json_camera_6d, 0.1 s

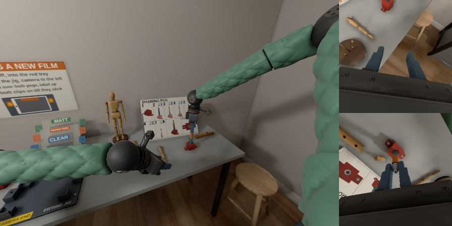R 141 105 774, -1 91 41, -20 40 -89, 15. L -26 204 516, 50 39 77, 73 29 -62, 51. Camera 556, 0 -91 -41
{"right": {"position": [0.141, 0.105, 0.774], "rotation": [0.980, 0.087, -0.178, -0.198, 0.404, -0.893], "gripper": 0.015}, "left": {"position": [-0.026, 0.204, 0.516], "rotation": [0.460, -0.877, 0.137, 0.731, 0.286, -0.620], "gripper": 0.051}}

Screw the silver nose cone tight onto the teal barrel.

{"right": {"position": [0.141, 0.108, 0.775], "rotation": [0.981, 0.087, -0.176, -0.196, 0.407, -0.892], "gripper": 0.030}, "left": {"position": [-0.026, 0.204, 0.516], "rotation": [0.460, -0.877, 0.137, 0.730, 0.286, -0.621], "gripper": 0.051}}
